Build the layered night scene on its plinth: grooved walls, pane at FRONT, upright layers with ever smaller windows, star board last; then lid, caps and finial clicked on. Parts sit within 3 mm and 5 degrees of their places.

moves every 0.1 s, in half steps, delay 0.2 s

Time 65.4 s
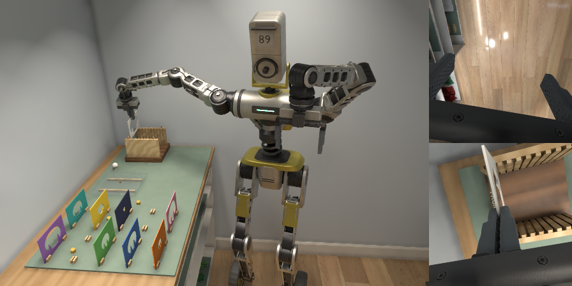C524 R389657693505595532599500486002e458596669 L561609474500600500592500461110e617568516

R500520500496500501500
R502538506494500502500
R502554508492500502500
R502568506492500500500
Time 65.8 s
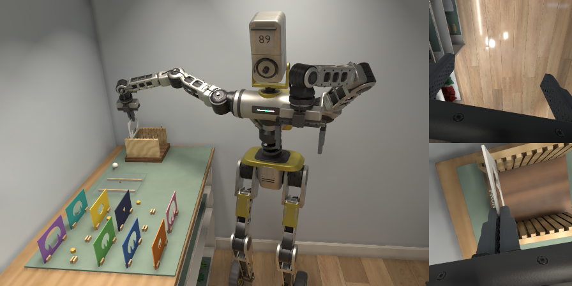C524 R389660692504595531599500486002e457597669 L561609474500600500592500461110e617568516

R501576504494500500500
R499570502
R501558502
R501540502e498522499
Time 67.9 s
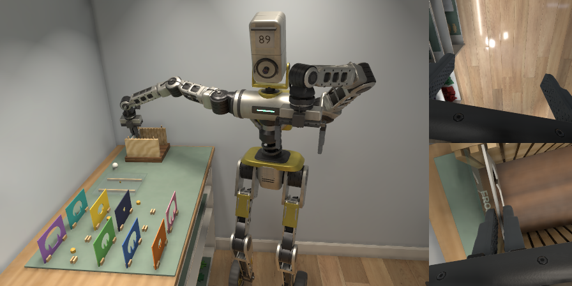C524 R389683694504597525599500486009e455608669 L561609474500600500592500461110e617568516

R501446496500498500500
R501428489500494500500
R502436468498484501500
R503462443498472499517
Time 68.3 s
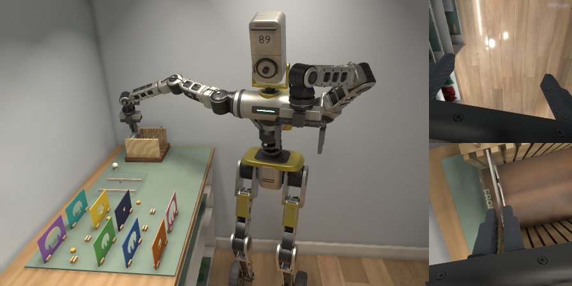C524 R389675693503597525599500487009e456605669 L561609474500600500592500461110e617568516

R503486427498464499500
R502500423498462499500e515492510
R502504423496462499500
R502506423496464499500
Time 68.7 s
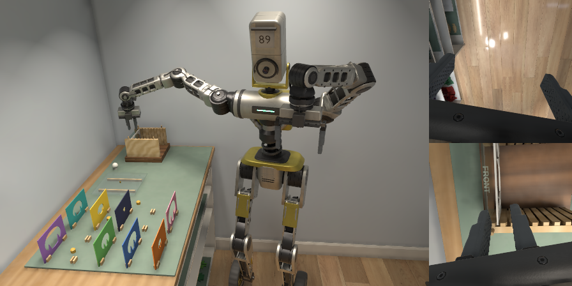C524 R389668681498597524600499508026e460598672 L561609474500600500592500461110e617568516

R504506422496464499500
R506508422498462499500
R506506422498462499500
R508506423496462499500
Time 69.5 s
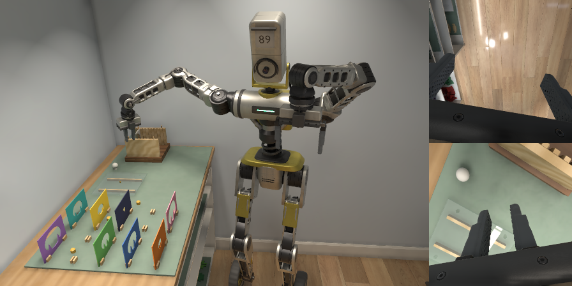C524 R393670645489598515577499563026e460597671 L561609474500600500592500461110e617568516

R518506421497462497500
R521506422497462497500
R523506422497462497500
R525506423499464498500
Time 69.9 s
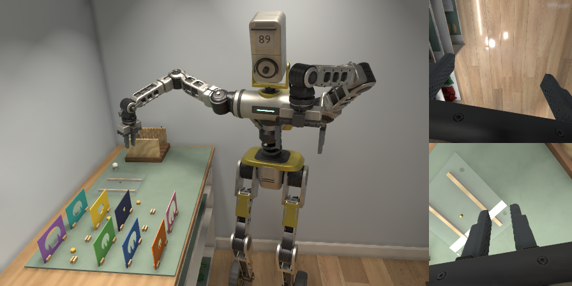C524 R396671630487599511560499580026e457599670 L561609474500600500592500461110e617568516

R527508422499464498500
R527508424499462496500
R528506426499462496500
R530506428499462496500
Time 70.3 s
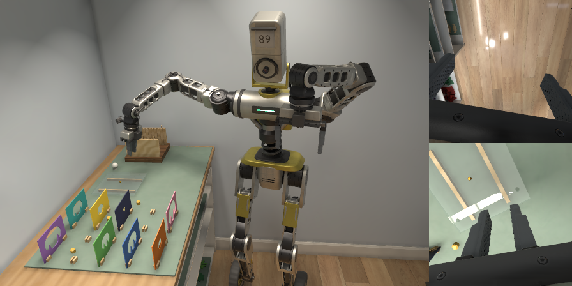C524 R401673614486599506536499593026e453600666 L561609474500600500592500461110e617568516

R532506427497462497500
R532506427499464496500
R533506429499464498500
R535506431499462498500
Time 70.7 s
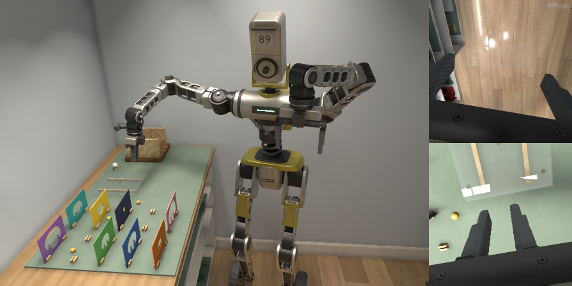C524 R408674598488599502508499600026e448604660 L561609474500600500592500461110e617568516

R538506432499462496500
R538506434501462496500
R538506434501464498500
R539506436501464498500
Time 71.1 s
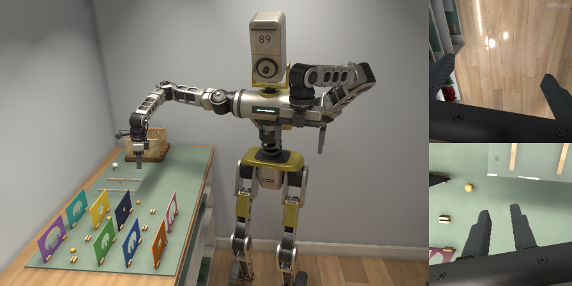C524 R416675583490600498480500598026e443609653 L561609474500600500592500461110e617568516

R539506438501462496500
R539506438501462496500
R540506440501462498500
R540506440501464498500
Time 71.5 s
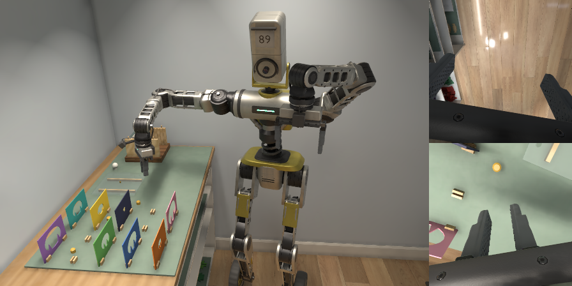C524 R424676569493600497453499588026e439615643 L561609474500600500592500461110e617568516

R540504442499464498500
R541504444501462498500e491518444
R541506445501462498500
R539506446501462498500
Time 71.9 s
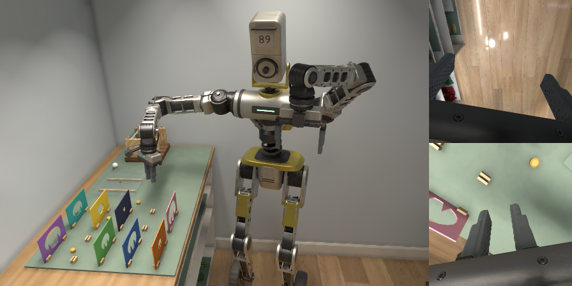C524 R433678557496600497431500572026e436621632 L561609474500600500592500461110e617568516

R540508448502464499500
R540506450504464499500
R542506449503462497500
R540506450501462498500
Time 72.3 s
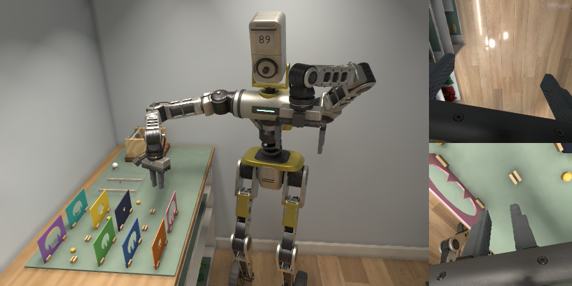C524 R442679545498600498414499550026e435625620 L561609474500600500592500461110e617568516

R539506452502466499500
R534504458502470499500
R527502468501474498500
R519502478499482498500
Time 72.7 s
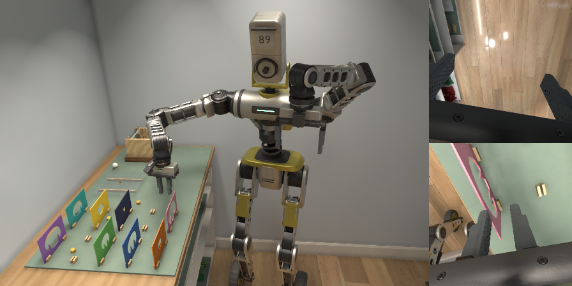C524 R450680535500600500403500525026e437629607 L561609474500600500592500461110e617568516

R511502487500490500500
hold
hold
hold
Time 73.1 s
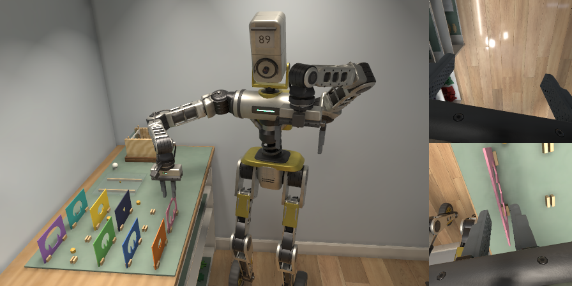C524 R454681530500600500401500514026e438630601 L561609474500600500592500461110e617568516

R501510502
R502522501
R501532502
R501536502
R500532500
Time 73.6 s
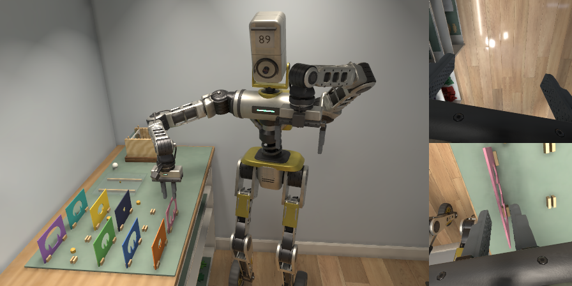C524 R454683531500600500401500514026e438631601 L561609474500600500592500461110e617568516

R500522500
R500510500
hold
hold
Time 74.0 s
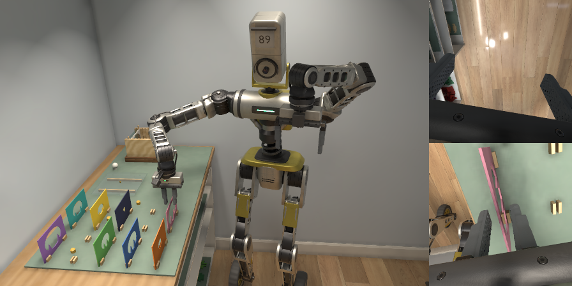C524 R454689531500600500401500514026e439633601 L561609474500600500592500461110e617568516

R500500500500500500474
hold
hold
hold
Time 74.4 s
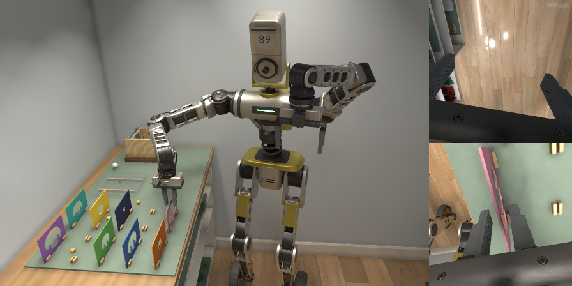C524 R454690531500600500401500514002e439633601 L561609474500600500592500461110e617568516

R500488500
R500468500
R497444503
R492420510
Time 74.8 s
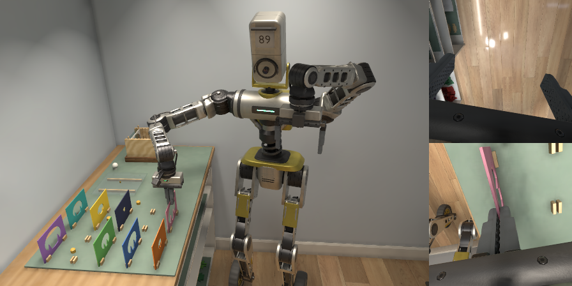C524 R454688531500600500401500514002e439633601 L561609474500600500592500461110e617568516

R479416530
R461428556
R448448576500500500500
R442466584498500501500
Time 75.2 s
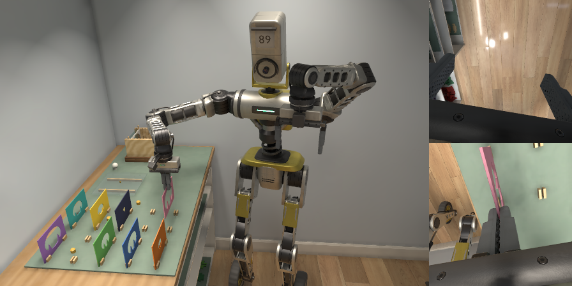C524 R451672535500600500401500514002e437628604 L561609474500600500592500461110e617568516

R439478589
R439484591
R440488593500500500500
R442488594
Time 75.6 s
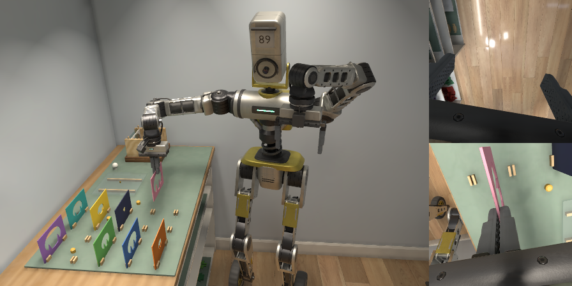C524 R438665554500600499401500514002e435621623 L561609474500600500592500461110e617568516

R445486595
R447486595498500501500
R449488596
R452488600e540470574
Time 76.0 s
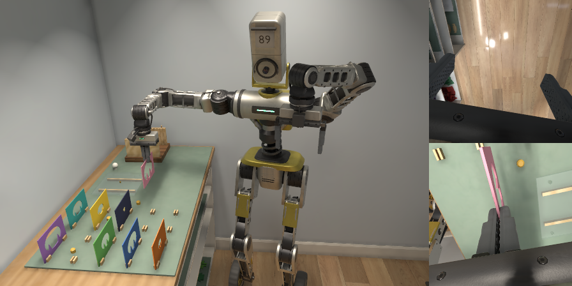C524 R426662574500600498401500514002e439614643 L561609474500600500592500461110e617568516

R452486600e543476567
R454486599e543482561
R458488600500500500500
R461488602
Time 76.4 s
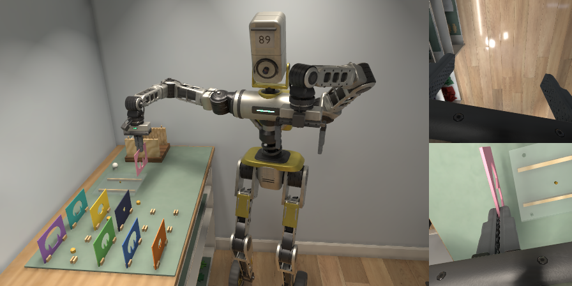C524 R415659595500600497401500514002e447607659 L561609474500600500592500461110e617569516

R461488603
R464488605498500501500
R466486606
R470486605e532500529
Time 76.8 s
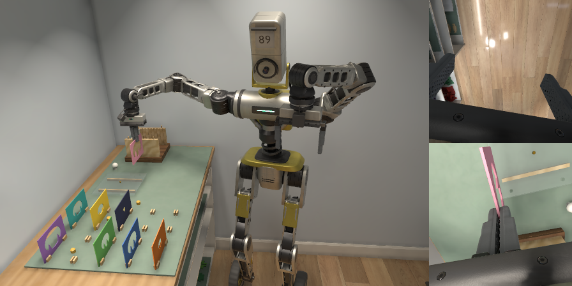C524 R407657617500600496401500514002e457603670 L561609474500600500592500461110e617569516

R472488605
R475488606500500500500
R477488608
R479488609
